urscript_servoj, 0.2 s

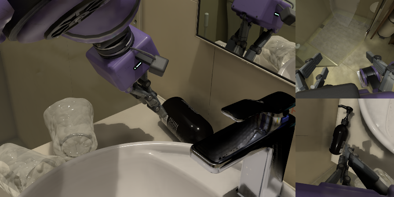R joints -22 133 29 87 93 -47 -14, 665 -500 903, 35 -31 -89, -63 63 -46, 0. L joints -38 7 -10 144 -1 -32 2, 219 207 668, 66 0 -75, -2 -100 -2, 128. Torso joints 340. Camera -20 -578 1365, 83 10 -55, 12 -99 0
servoj([-0.3868, 2.3140, 0.5010, 1.5242, 1.6226, -0.8188, -0.2523]) # right
rq_move(255) # right
servoj([-0.6718, 0.1160, -0.1720, 2.5108, -0.0141, -0.5546, 0.0373]) # left
rq_move(0) # left
set_torso([0.340])

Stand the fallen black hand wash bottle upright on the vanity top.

servoj([-0.4390, 2.2417, 0.5603, 1.4213, 1.8144, -0.8026, -0.4607]) # right
rq_move(175) # right
